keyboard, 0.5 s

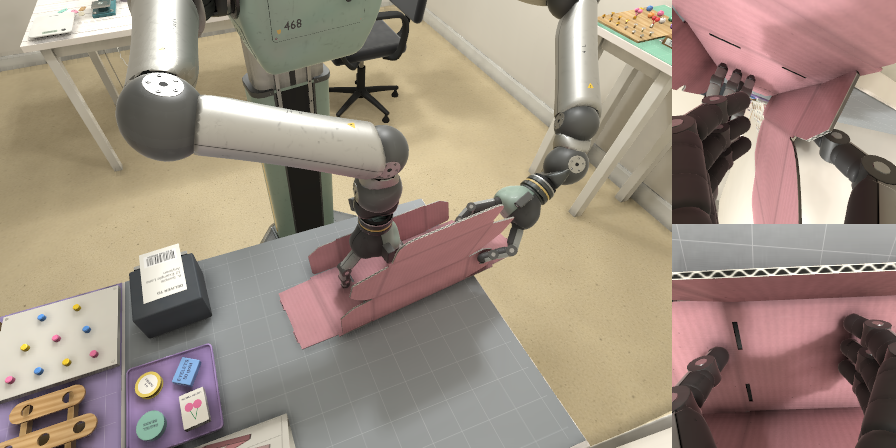R 59 667 434, 1 100 0, 89 -1 46, 101, tips 0 -60 144, 23 59 147, 0 58 147, -23 59 146. L 259 622 461, -76 46 -46, 62 27 -74, 52, tips 0 32 144, 23 -38 147, 0 -38 147, -23 -38 147. Base. Camera 686, -2 77 64, 100 2 0

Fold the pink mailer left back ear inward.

R> x15 index 0 -1 0 middle 0 -1 0 L> d26 f5 s13 i9 q12 j12 z7 thumb 0 7 1
